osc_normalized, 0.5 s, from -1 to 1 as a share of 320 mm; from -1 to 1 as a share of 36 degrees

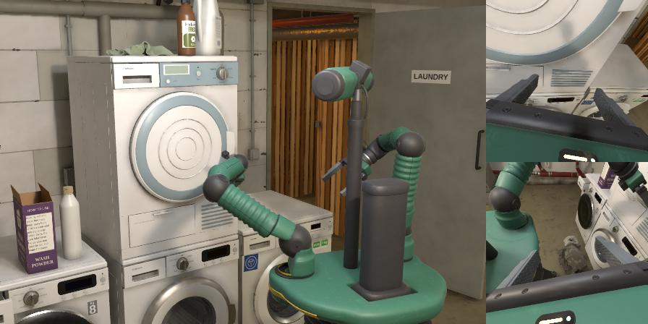R 306 -86 356, 6 80 -59, 95 14 28, 110. L 660 255 303, 85 -1 -53, -1 -100 1, 110. Base. Camera -1433 932 851, 92 -34 -20, -35 -94 0

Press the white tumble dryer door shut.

done
